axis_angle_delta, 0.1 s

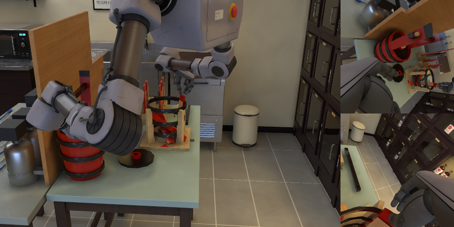R 357 -549 235, 4 6 -100, -48 -87 -7, 12, tips 15 33 124, 22 60 126, 5 59 126, -12 43 56, -28 40 51. L 278 163 363, -30 -95 -8, -72 17 67, 96, tips 15 12 123, 26 -105 124, 5 -106 125, -16 -106 122, -40 -102 103. Base. Camera -507 950 795, 49 -79 -37, -85 -53 0

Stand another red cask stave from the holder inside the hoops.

right position: 0.4 0.3 2.5; rotation: -0.21 -0.13 0.97 2.1; gripper: 2.9; thumb: 0.0 -1.0 0.1; index: 0.1 1.0 0.0; middle: 0.0 1.0 0.0; ring: 0.0 -0.3 0.7; little: 0.1 -0.3 0.5
left thumb: 0.0 0.0 0.0; index: 0.0 0.0 0.0; middle: 0.0 0.0 0.0
base: 0.0 0.0 0.0
